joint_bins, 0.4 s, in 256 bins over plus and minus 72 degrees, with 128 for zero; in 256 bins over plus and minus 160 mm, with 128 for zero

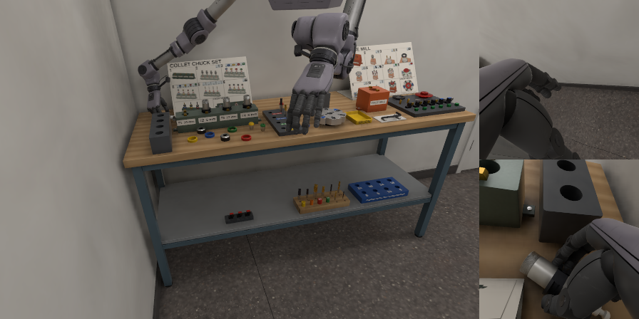R joints 20 45 25 80 -70 -75, 298 -602 847, -30 21 -93, 90 38 -20, 37, tips 15 21 124, 23 71 125, 5 74 125, -11 40 61, -27 38 56. L joints 20 -3 102 -3 -85 -1, 569 255 1085, 0 0 -100, -100 0 0, 96, tips 15 12 123, 26 -105 124, 5 -106 125, -16 -106 122, -40 -102 103. Torso joints 635. Base. Camera 1202 515 1357, -70 -51 -49, -57 82 -5

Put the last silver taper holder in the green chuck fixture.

97 140 177 143 130 156 59 128 128 128 128 128 128 128 127 128 128 129 125 128 128 127 128 128 128 128 128 128 255 128 128 128 128 128 128 128 128 128 128 128 128 128 128 128 129 128 128 128
